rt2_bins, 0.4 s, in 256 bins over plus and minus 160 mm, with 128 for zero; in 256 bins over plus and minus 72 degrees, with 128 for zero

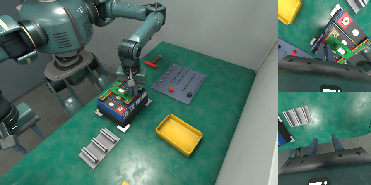R 400 -372 992, 0 0 -100, 8 -100 0, 46. L 455 11 926, 0 1 -100, -87 -49 0, 9. Base. Camera 791 -312 1425, -47 49 -73, 76 65 -4

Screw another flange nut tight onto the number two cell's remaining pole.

0 128 128 128 128 128 128 149 128 128 128 128 128 130 199 128 128 128
